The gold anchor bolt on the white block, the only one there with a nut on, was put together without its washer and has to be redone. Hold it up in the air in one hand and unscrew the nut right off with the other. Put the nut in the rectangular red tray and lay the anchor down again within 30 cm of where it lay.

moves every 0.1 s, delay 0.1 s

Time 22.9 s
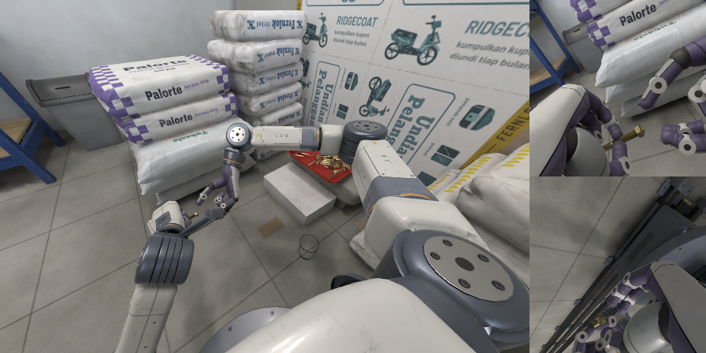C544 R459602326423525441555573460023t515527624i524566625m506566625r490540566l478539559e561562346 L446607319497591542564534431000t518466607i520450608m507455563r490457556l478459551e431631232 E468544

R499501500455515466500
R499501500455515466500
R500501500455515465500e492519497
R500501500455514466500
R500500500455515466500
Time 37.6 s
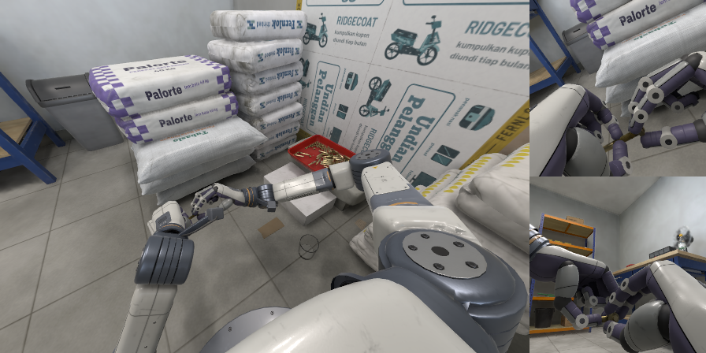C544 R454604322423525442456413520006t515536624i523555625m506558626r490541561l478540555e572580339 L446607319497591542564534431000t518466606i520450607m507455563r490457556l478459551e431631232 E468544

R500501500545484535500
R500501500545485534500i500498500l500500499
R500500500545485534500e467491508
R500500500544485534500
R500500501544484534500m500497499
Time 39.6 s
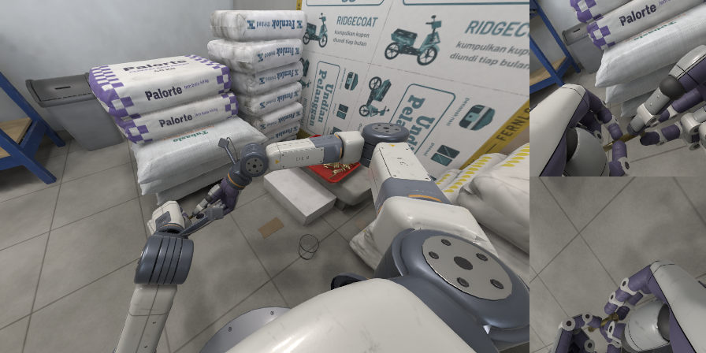C544 R454604323423525441485583554005t513536624i524555625m506557625r490542559l479540554e578564340 L446607319497591542564534431000t517466607i520450608m507455563r490457556l478459551e431631232 E468544

R501500499528491522500t501504499i500498500m500497499e516511491
R500500500516495512500t500501500i500499500m500499500
Rt500499500i500501500m500501500
R500501501t500497500i500504500m500503500
R500501501499501500500t500495500i500506500m500505500
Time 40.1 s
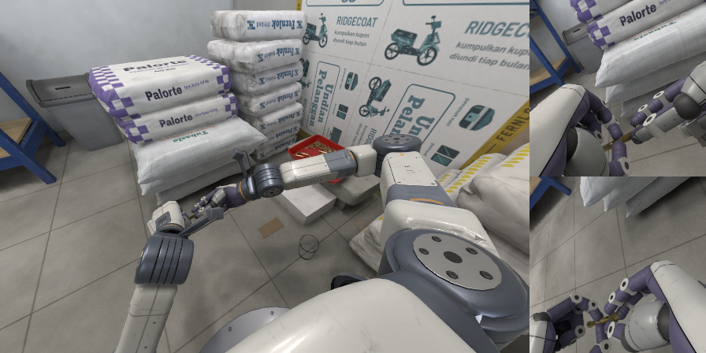C544 R454604322424525441460553574007t513535625i524556625m506558626r490542559l479540554e582567338 L446607319497591542564534431000t517466607i520450608m507455563r490457556l478459551e431631232 E468544

R501501501498501499500t501491500i500510500m500509500r500499503l500500502
R501501500495502497500t501493500m500506500r500499505l500498503
R500501500488504491500t501496500
R499501500480507484500m501500500r500499503l500499503
R499500501469510475500r500500502
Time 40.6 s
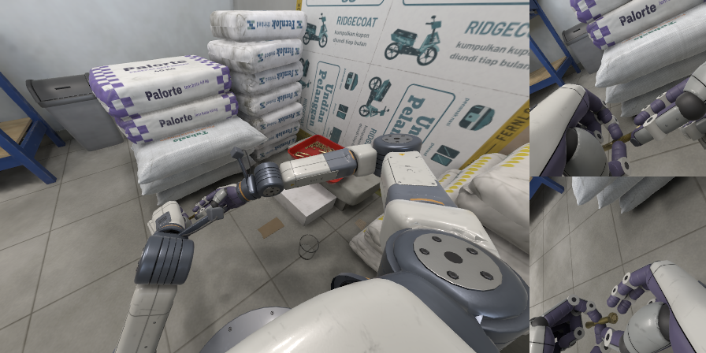C544 R454604323423525441465561571024t514527625i524566625m506566625r490541563l479539556e582566338 L446607319497591542564534431000t517466607i520450608m507455563r490457556l478459551e431631232 E468544

R500500500461513469500 Lt503488495
R500499499456514466500r500500501l500500501
R500500499455514465500l500500501
R500500500455514465500e466494510
R500499500455514466500
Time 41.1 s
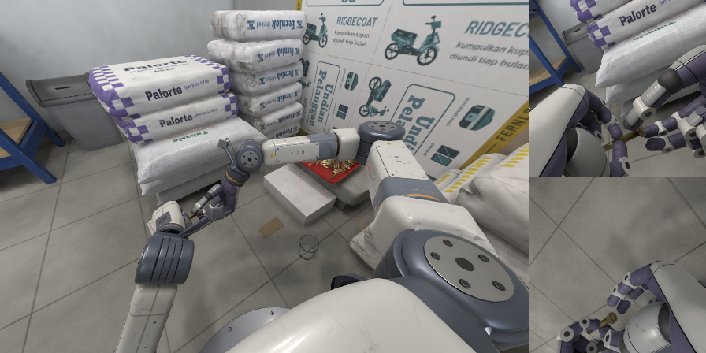C544 R454604323423525441523597511024t514527625i524567625m507566625r490540566l478538559e566560345 L446607319497591542564534431000t518466607i520450607m507455563r490457556l478459551e431631232 E468544

R500500500455514465500
R499500500455514466500
R499500500455514465500
R500500499456514466500
R500501499455515466500e481517499
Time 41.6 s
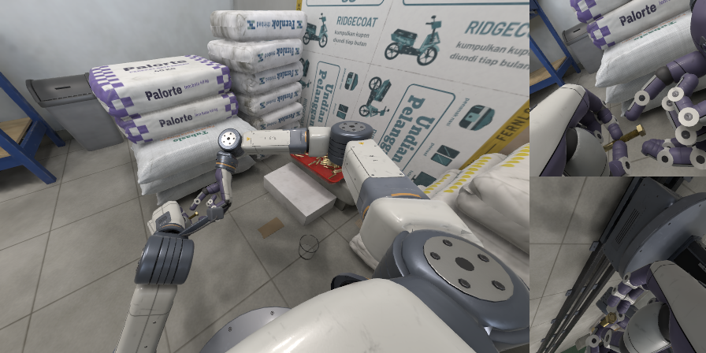C544 R454604323423525441563547439024t514527625i524567625m507566625r490540566l478539559e552565346 L446607319497591542564534431000t518466607i520450607m507455563r490457556l478459551e431631232 E468544

R500501500455515466500
R500501500455515465500
R500500500455515466500
R500500500456515466500
R500501500455515466500e517517494
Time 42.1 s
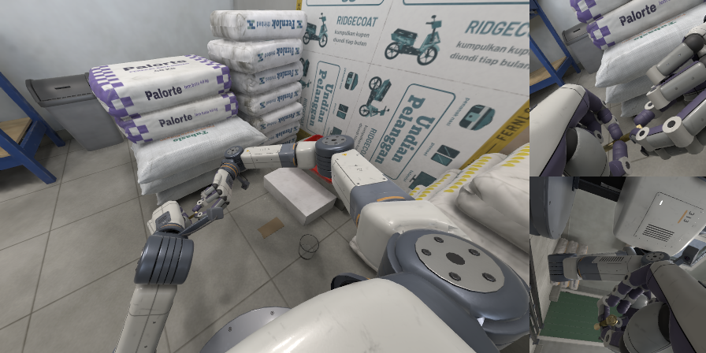C544 R454604322423525441549463421024t514527625i524567625m507566625r490540566l478539559e549573345 L446607319497591542564534431000t518466607i520450607m507455563r490457556l478459551e431631232 E468544

R500501500455515465500
R500500500455515466500
R500500500455515466500
R501500500456515466500e536500493
R501500500456515466500
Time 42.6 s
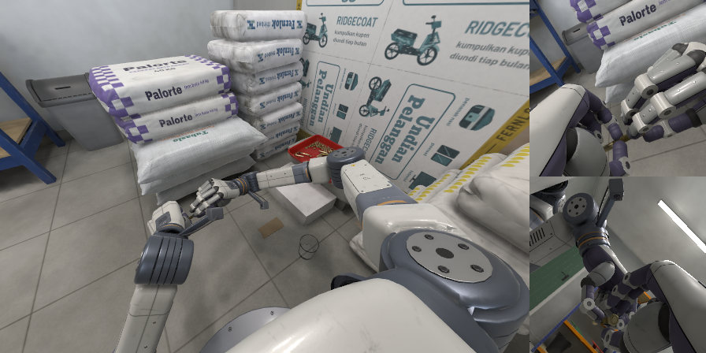C544 R454604323423525441491405471024t514527625i524567625m507566625r490540566l478539559e560580342 L446607319497591542564534431000t518466607i520450607m507455563r490457556l478459551e431631232 E468544

R501499500456515466500
R500500499455515465500
R500500499457515466500e532488492
R500500499464512472500
R501499499474509479500
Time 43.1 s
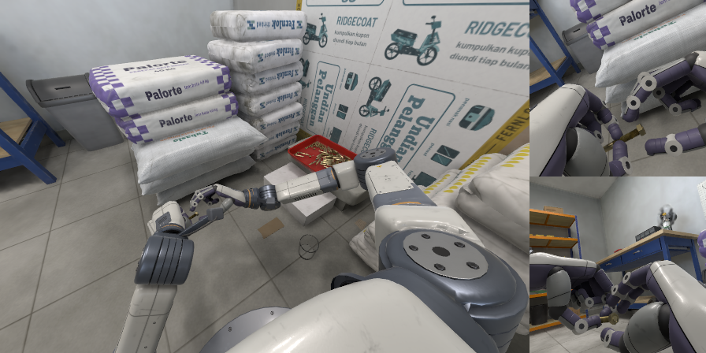C544 R454604323423525441440441554024t514527625i524567625m507566625r490540566l478539559e580575337 L446607319497591542564534431000t518466607i520450607m507455563r490457556l478459551e431631232 E468544

R501499500486505489500
hold
hold
R500500500500500500500t501506500i500496501m500495500
hold
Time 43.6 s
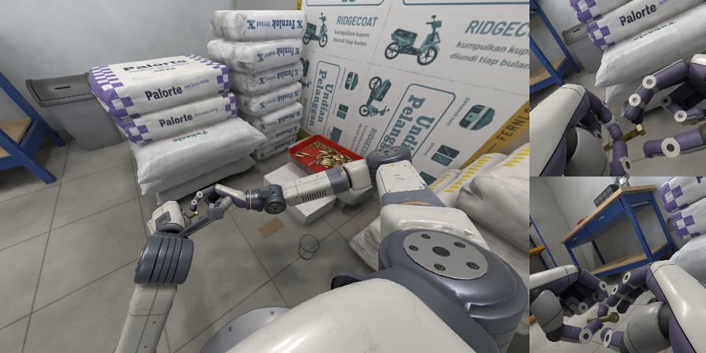C544 R454604323423525441437460566024t514527625i524566625m507566625r490540566l478539559e582575336 L446607319497591542564534431000t518466607i520450607m507455563r490457556l478459551e431631232 E468544

Rt500506500i500495500m500494500
Rt500506500i500493500m500494500
Rt500505500i500493500m500494500
Rt500505500i500494500m500497500
Rt500501499i500493499m500500499
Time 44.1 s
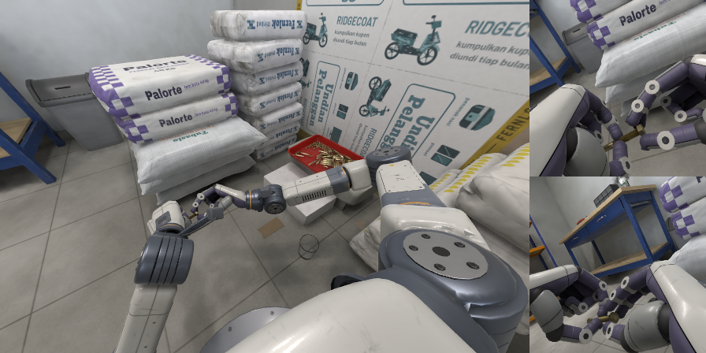C544 R454604323423525441436460566008t515535625i524558626m507558626r490540566l478539559e582575336 L446607319497591542564534431000t518466607i520450607m507455563r490457556l478459551e431631232 E468544

Rt500505499i499497499m499496499
Rt501508497i499497498m499494497r500500498l501501498
Rt501507498i499499499m500495498r500500497
Rl501501498
Ri499497499m500497499r500500497l500501498
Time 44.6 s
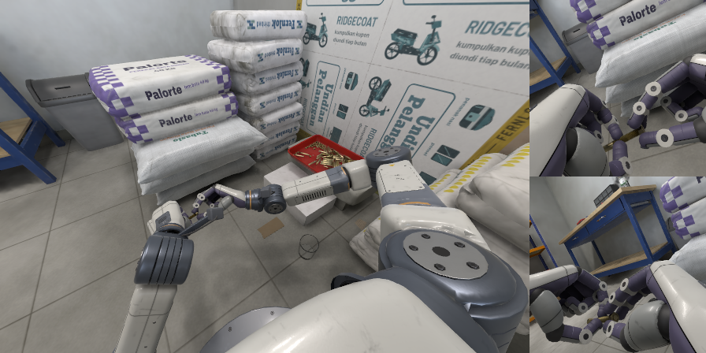C544 R454604322423525441436460566005t516536625i524556626m506557625r490540563l479539557e582575336 L446607319497591542564534431000t518466607i520450607m507455563r490457556l478459551e431631232 E468544

Rt499505499
hold
hold
R500500500510497507500
R500500501521493516500
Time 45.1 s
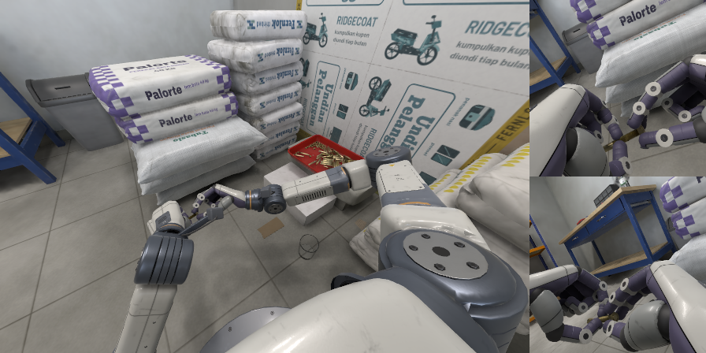C544 R454604322423525441436460566005t515536625i524556626m506557626r491540561l479540556e582575336 L446607319497591542564534431000t518466607i520450607m507455563r490457556l478459551e431631232 E468544

R499500501532489525500t500506498r499501499l500500499
R500500500539487530500
R500501499543486533500m500496498e466509509
R500501500545485535500t499507498r500501499l500500499
R500500500545484535500
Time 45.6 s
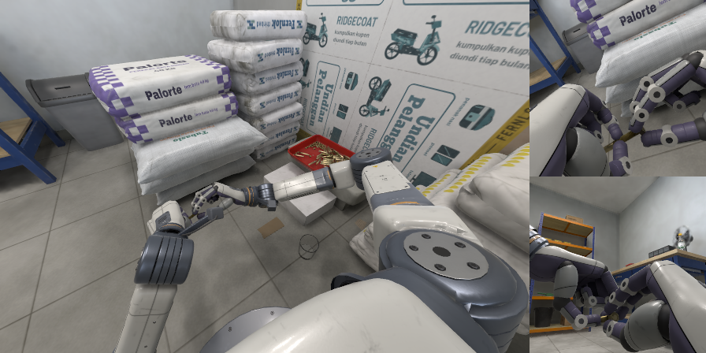C544 R454604323423525442461409512005t515536625i524556625m506557626r490541560l478540555e568579340 L446607319497591542564534431000t519466607i520450607m507455563r490457556l478459551e431631232 E468544

R500500500544485535500
R499500500544485535500e462496508
R499500500545485534500
R500499500545485534500
R500499500545485535500
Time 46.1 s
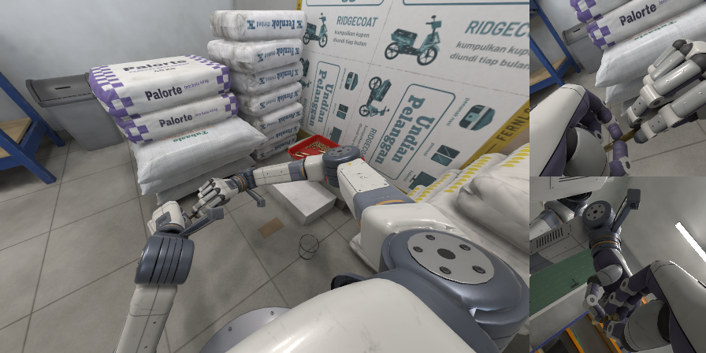C544 R454604323423525442515418445005t515536625i524556625m506557625r490542560l478540554e554578343 L446607319497591542564534431000t518466607i520450607m507455563r490457556l478459551e431631232 E468544

R500500500545484534500
R499499501545485534500e492476506
R500499500545485534500
R500499500545485534500
R500499500546485535500
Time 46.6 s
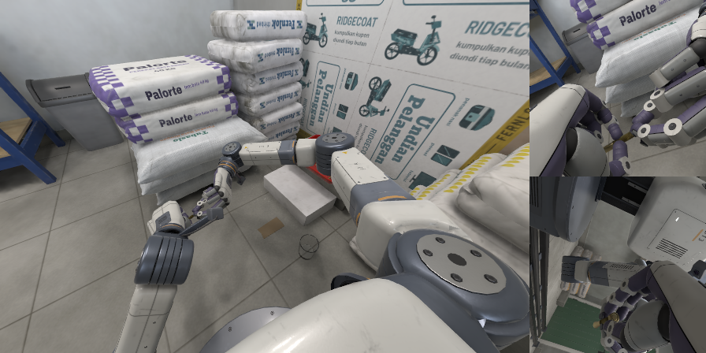C544 R454604323423525441562509422005t515536625i524556625m506557625r490542560l478540554e549567346 L446607319497591542564534431000t518466607i520450607m507455563r490457556l478459551e431631232 E468544

R500499500546485535500e522480501
R501500500545485534500m500498500r500500499
R501499500545485534500
R500500500544486534500
R500500500544486534500e532493494
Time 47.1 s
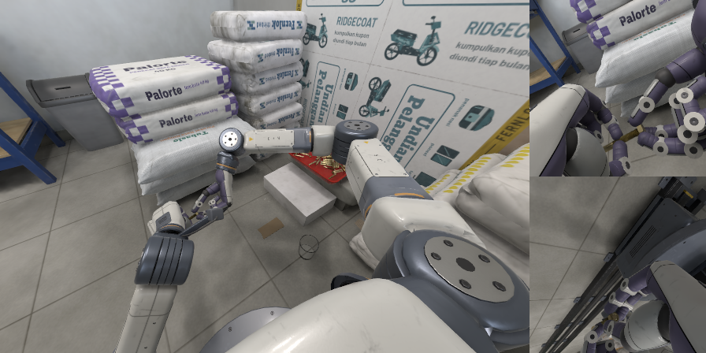C544 R454604323423525441545587479005t515537625i524556626m506557626r490542559l478540554e562561346 L446608319498591542564534431000t518466607i520450607m507455563r490457556l478459551e431631232 E468544

R501500499545486535500
R501500500545486534500
R501501500545486534500m500496498
R501501500544486533500
R501501499536488529500
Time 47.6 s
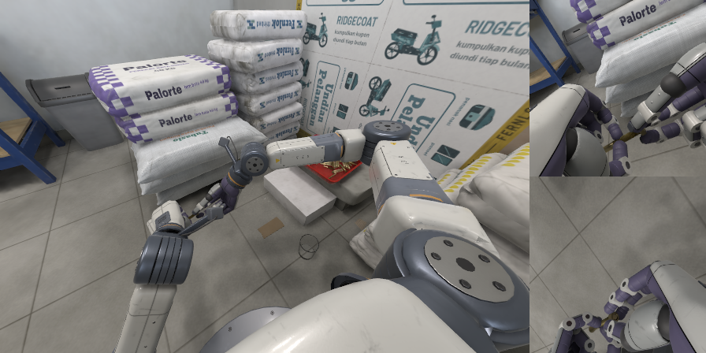C544 R454603323423525441492587549005t515537625i524556626m506557626r490542559l478540554e575561342 L446607319498591542564534431000t518466607i520450607m507455563r490457556l478459551e431631232 E468544

R501501499528491522500t500505499m500497499
R501501500516495513500t500502500i500499500m500499500
Rt500499500i500501500m500501500
R500502501500500500500t500497500i500503500m500503500
R500502501498501499500t500495500i500505500m500505500
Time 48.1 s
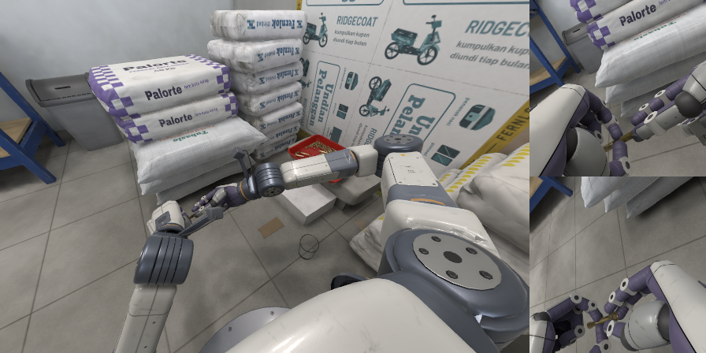C544 R455603323424525441459553575007t515536625i524557626m506559626r490542559l478540554e583567338 L446607319498591542564534431000t518466607i520450607m507455563r490457556l478459551e431631232 E468544

R500501501497501498500t500490499i500510499m500509499r500499503l500500502
R500501500495502496500t500493500i500510499m500509499r500498503l500500503
R500500500489504491500i500505499m500504499r500498504
R500501500480507484500t500499500i500501500r500499503e488487507
R500500501469511476500i500498501m500498500l500500502
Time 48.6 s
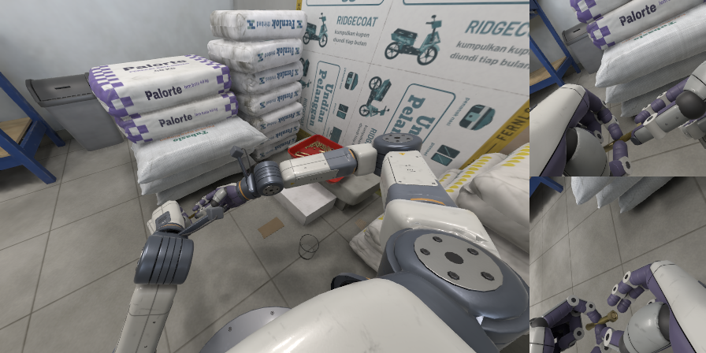C544 R455604323423525441468564569026t515527625i524568625m506568625r490540563l478540557e581564339 L446607319497591542564534431000t518466607i520450607m507455563r490457556l478459551e431631232 E468544

R500500500461513469500r500500502 Lt501487494i503514489
R500500500457514466500e469487512
R499499499455514465500r500501502l501499502 Le500500501
R499500499455514465500e466496510
R500501500455514466500l501499501
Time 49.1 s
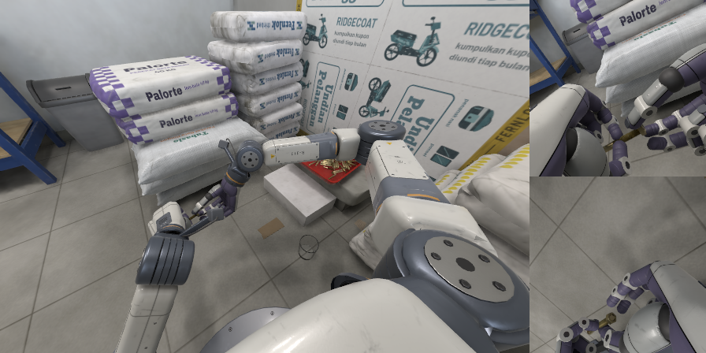C544 R455605323423526442523597511024t515527624i524566626m506566625r490540566l478540559e566560345 L446608319497591542564534431000t518466607i520450608m507455563r490457556l478459551e431632232 E468544

R500499500455515466500
R500500500455514466500e469509504
R499500500454514465500
R499500500455514465500
R499500500456515466500
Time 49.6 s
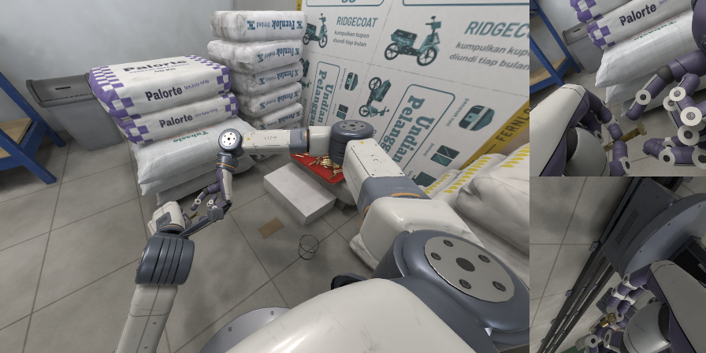C544 R455604323423525441563547438024t515527624i524566626m506566625r490540566l479539560e552565347 L446608319497591542564534431000t518466607i520450608m507455563r490457556l478459551e431631232 E468544

R500501500456515466500e486520498
R500501500455515466500
R500501500455515466500
R500500499455515466500
R500501500455515466500e517518494
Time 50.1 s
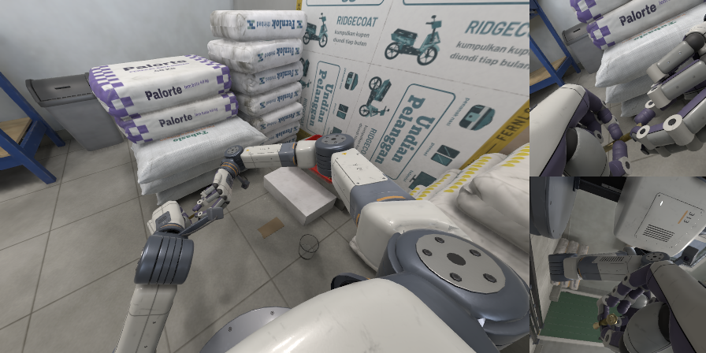C544 R454604323423525441549464421024t515527624i524566626m506566625r490540566l479539560e548573345 L446607319497591542564534431000t518466607i520450608m507455563r490457556l478459551e431631232 E468544

R500500500456515466500
R501501500455515465500
R501500500455515466500e535505493
R501500500455515466500
R500499500455515465500
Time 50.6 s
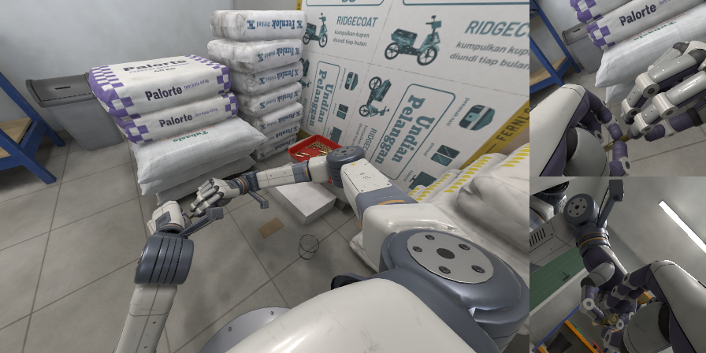C544 R454604323423525441491405471024t515527624i524566626m506566625r490540566l479539560e560579342 L446607319497591542564534431000t518466607i520450608m507455563r490457556l478459551e431631232 E468544

R500500499455515465500
R500500499456515466500e536489492
R501500500458515467500
R501500500464512472500
R501500499473509479500
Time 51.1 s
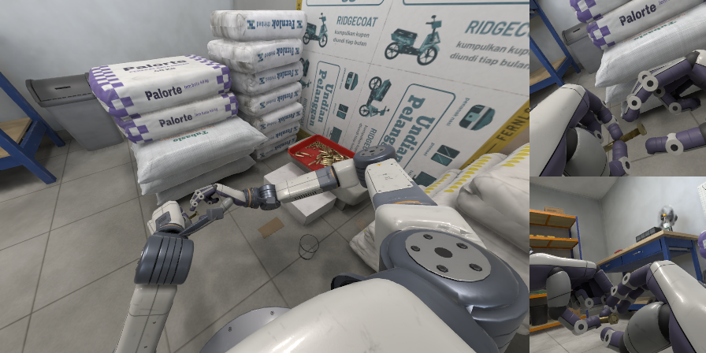C544 R454604323423525441440440553024t515527624i524566626m506566625r490540566l479539560e580575337 L446607319497591542564534431000t518466607i520450608m507455563r490457556l478459551e431631232 E468544

R500500499486505488500
R500499500495502495500
hold
Rt500505500i500494500m500495500
R500500500
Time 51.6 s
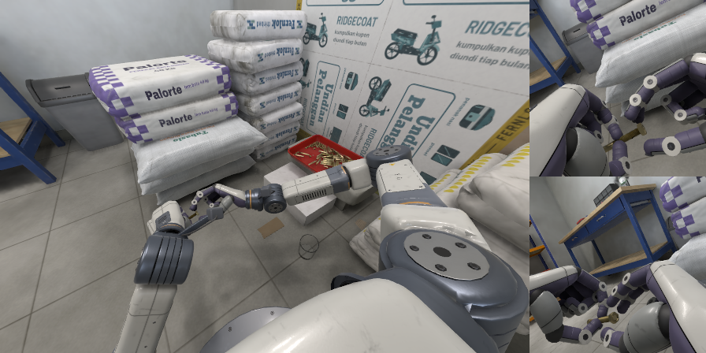C544 R455604323423525441436461566023t515527624i524566626m506566625r490540566l479539560e582574336 L446607319497591542564534431000t518466607i520450608m507455563r490457556l478459551e431631232 E468544

Rt500505500i500493500m500495500
Rt500505500i500493500m500495500
Rt500505500i500493500m500495500
Rt500505500i500493499m500495500
Rt500503500i499494499m500499500
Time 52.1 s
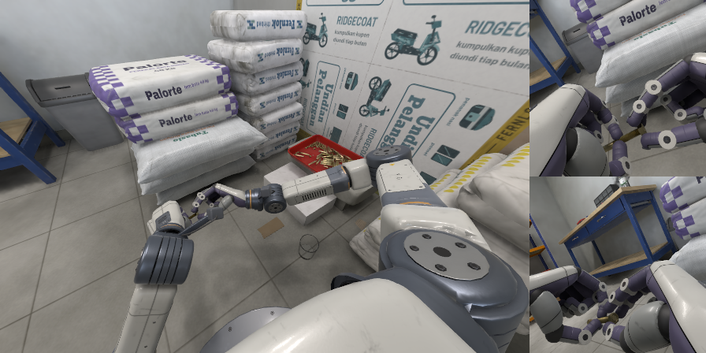C544 R455604323423525441436460566008t515534625i524556626m506559626r490540566l479539560e582574336 L446607319497591542564534431000t518466607i520450608m507455563r490457556l478459551e431631232 E468544

Rt500504499i499497499m500498499r500500499l500500499
Rt501507498m500497498r500500497l500500497
Rt501508498i499498499m500495498
Rt501506498i499497499r500500497
Ri499496499r500500497l500501498
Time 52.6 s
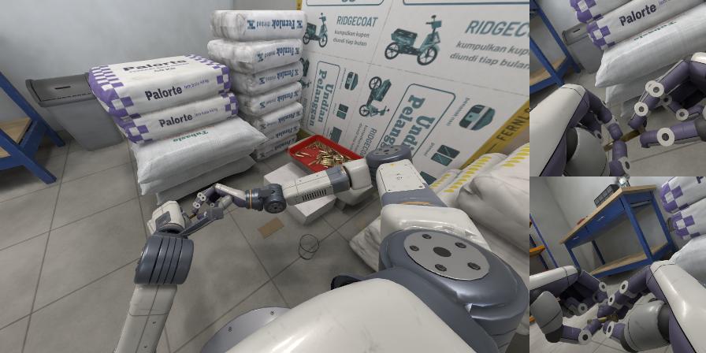C544 R455604323423525441436460566005t515536625i524554626m507558626r490540563l479539557e582574336 L446607319497591542564534431000t518466607i519450608m507455563r490457556l478459551e431631232 E468544

Rt500506498r500501498
Rr500501498
R500500500505498504500
R500500500514495511500
R500501500526492520500
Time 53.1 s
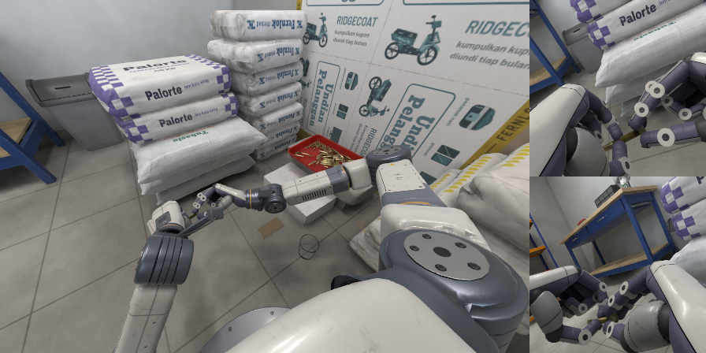C544 R455604323423525441437455563005t515535625i524553626m507557626r490541561l478540555e581575337 L446607319497591542564534431000t518466607i519450608m507455563r490457556l478459551e431631232 E468544

R500501500536489528500e475507508
R501501499542486533500
R501501499545485534500l501500499
R501501499545485534500t501508498
R500501500544485534500r500500499e463503508
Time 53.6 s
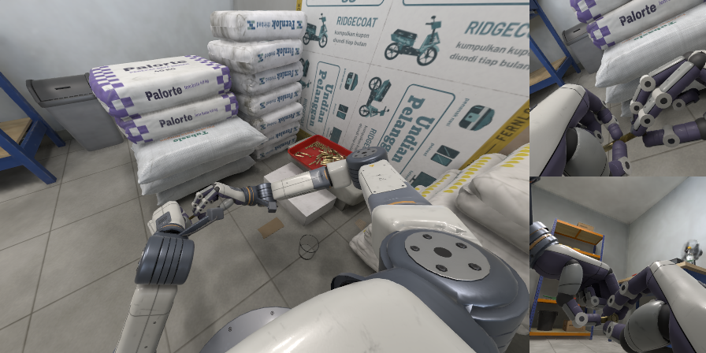C544 R455605323423525442466406503005t515535625i524553626m507557626r490541561l479540555e567580341 L446608319497591542564534431000t518466607i519450608m507455563r490457556l478459551e431631232 E468544

R500501500544484534500l500500499
R500501500545484535500
R500501500545485535500e469489507
R500501500544485534500
R500500501545485534500
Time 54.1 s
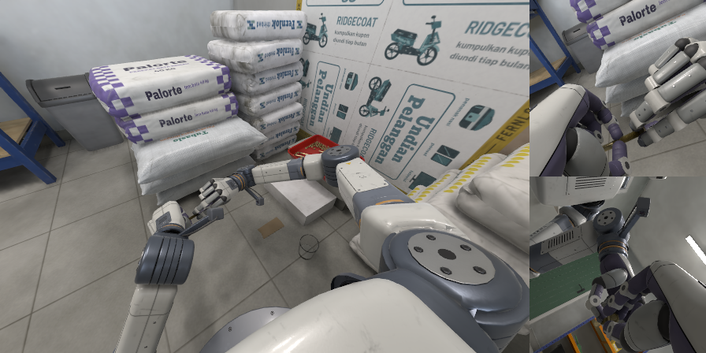C544 R455605323423525442528431434004t515536625i524553626m507557625r490541560l479540554e551576344 L446608319497591542564534431000t518466607i519450608m507455563r490457556l478459551e431631232 E468544

R500500501545485534500
R499500501545485534500
R500500501545485534500e504475505
R500500501545485534500
R500500501545485534500
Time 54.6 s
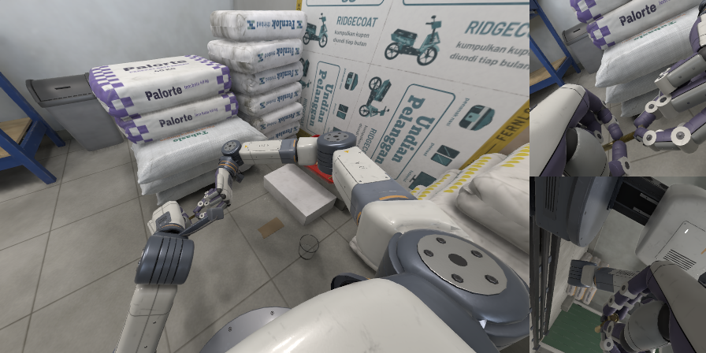C544 R455605323423525441564520425004t515536625i524553626m507557625r490541560l479540554e551566347 L446607319497591542564534431000t518466607i519450608m507455563r490457556l478459551e431631232 E468544

R499500501545485535500
R500499501544486534500
R500499501545486534500e532489496
R500499500545486534500
R500499500545485534500
